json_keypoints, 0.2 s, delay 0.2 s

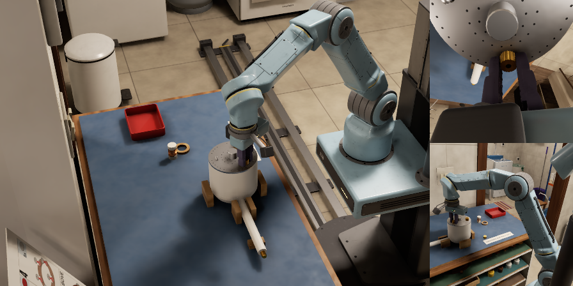R 531 257 1038, 0 0 -100, -83 -55 0, 15. Camera 911 1550 2172, -18 -76 -62, -97 26 -3
{"arm": {"points": [531.4, 256.8, 1157.7, 545.6, 267.0, 1037.6, 516.1, 247.4, 1037.7]}}

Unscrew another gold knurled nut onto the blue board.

{"arm": {"points": [525.7, 259.8, 1157.2, 527.0, 269.9, 1037.2, 525.1, 250.0, 1037.2]}}
